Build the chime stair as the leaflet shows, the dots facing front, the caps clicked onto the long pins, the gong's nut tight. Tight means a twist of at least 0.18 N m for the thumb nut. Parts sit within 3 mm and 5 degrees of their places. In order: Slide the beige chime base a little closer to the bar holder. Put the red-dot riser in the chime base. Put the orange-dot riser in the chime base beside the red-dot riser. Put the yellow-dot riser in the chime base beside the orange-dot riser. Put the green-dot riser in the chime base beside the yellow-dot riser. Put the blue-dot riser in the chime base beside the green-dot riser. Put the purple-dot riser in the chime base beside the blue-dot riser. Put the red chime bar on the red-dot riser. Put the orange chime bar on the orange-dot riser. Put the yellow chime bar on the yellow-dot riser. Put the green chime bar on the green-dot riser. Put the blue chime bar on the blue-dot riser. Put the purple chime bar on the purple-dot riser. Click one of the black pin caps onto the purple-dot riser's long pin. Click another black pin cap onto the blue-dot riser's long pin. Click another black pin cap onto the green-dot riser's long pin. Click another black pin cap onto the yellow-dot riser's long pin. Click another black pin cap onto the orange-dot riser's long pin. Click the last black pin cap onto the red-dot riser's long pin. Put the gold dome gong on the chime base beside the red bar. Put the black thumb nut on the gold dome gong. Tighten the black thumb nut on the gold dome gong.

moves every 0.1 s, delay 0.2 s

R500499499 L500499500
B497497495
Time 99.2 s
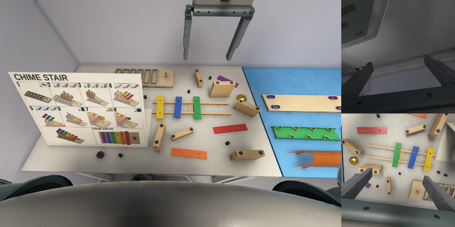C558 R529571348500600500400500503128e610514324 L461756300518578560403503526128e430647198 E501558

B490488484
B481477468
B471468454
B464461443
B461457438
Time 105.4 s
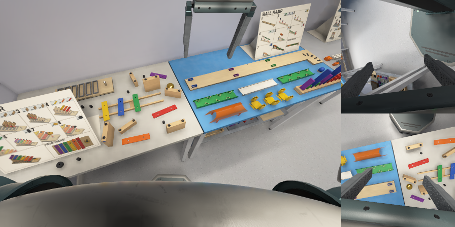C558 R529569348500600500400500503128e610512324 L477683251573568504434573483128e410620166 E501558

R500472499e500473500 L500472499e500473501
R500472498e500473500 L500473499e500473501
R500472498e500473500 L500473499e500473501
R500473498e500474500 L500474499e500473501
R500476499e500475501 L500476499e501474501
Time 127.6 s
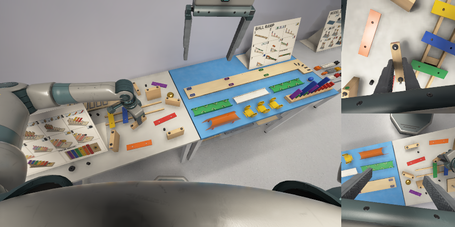C558 R529571347500600500400500503128e610513323 L451667344500600501427500568021e371582316 E501558

L439490546500471500500
L438495547500471501500
L438496548501471501500
L438497548501471501500e493493495
L438497548501470501500e497493499
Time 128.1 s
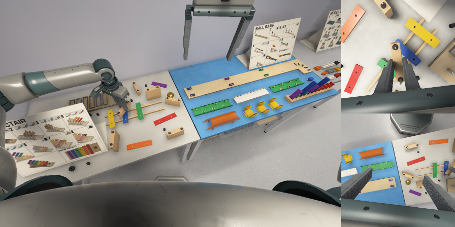C558 R529571347500600500400500503128e610513323 L429661362500600499407501537021e363577310 E501558

L438499547501470501500e501494503
L439501547501470501500
L440507546501471501500
L445518543501473501500
L451530537501477501500
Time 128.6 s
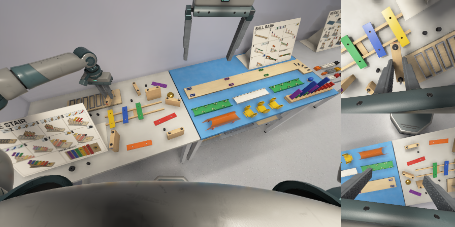C558 R529571347500600500400500503128e610513323 L404661382500600499400500496021e363575310 E501558

L465537527501483501500
L478538516
L490531507501495502500
L497521503
L499511500501499501500
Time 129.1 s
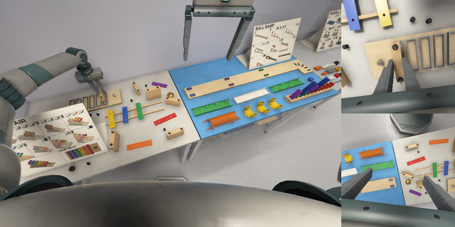C558 R529571347500600500400500503128e610513323 L388673394501600499404500470021e371582315 E501558

hold
hold
hold
hold
hold
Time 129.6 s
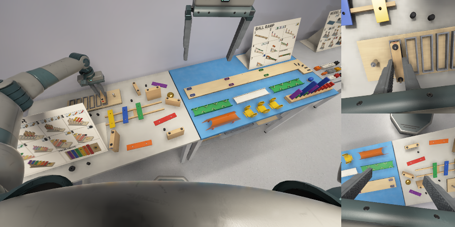C558 R529571347500600500400500503128e610513323 L387678395500600500405499469021e372583315 E501558

hold
L502498498
hold
L502498498
hold
hold
L501498499
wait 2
L501500500
L501501500
L501503500
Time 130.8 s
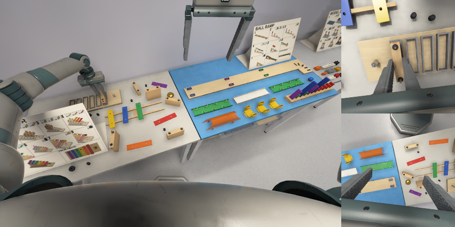C558 R529571347500600500400500503128e610513323 L387678395500600500405499469021e372583315 E501558

L501505499
L501506499
L501506499
L501506499
L501505499
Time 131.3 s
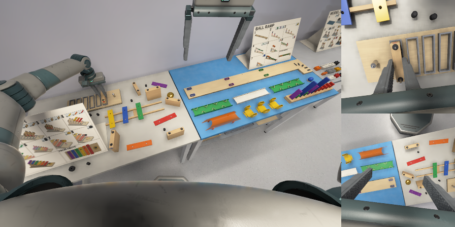C558 R529571347500600500400500503128e610513323 L388680395500600500405499469021e373585316 E501558

L501504499
L501502499
hold
hold
L501499499500500500515
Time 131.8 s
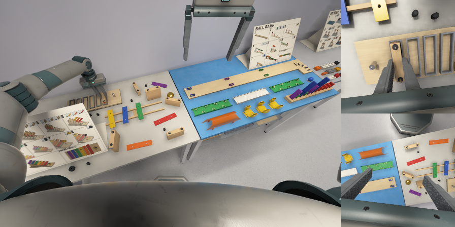C558 R529571347500600500400500503128e610513323 L388682395500600500405499469021e374586316 E501558

L501499499500500500509
hold
hold
hold
L501491499
L502479499e496488502
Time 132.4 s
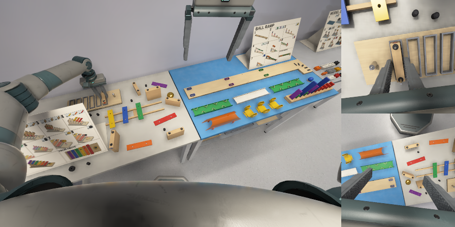C558 R529571347500600500400500503128e610513323 L388683395500600500405499469030e374586316 E501558

L512469503500499500500
L526466509500498500500
L544472516500496500500
L561481524500494500514
L572489529500493500500
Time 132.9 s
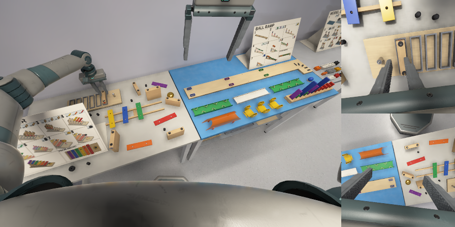C558 R529571347500600500400500503128e611513323 L394673398500600500406500467030e374581318 E501558

L578496531500492500500e562504539
L578500530500492500500e568504538
L575501529500493501500e573503535
L566502525500494501500e570504528
L554501521501495500500e561503523
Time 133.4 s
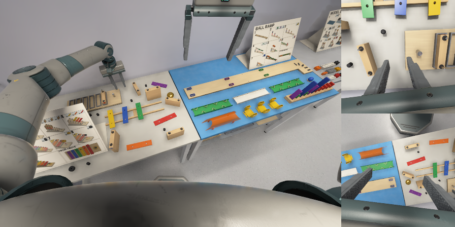C558 R529571347500600500400500503128e610513323 L423671410500600499409499458044e396582332 E501558

L539500515501496500500
L525500509
L514500504
hold
hold
